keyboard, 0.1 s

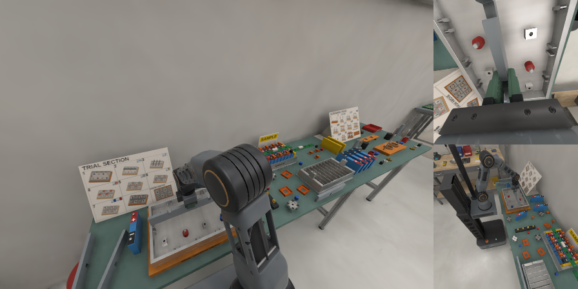R -122 595 396, 1 100 1, 40 0 -91, 12. Base. Head -22 34. Camera 748, 0 56 83, 100 0 0

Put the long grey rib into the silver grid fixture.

> f7 x12
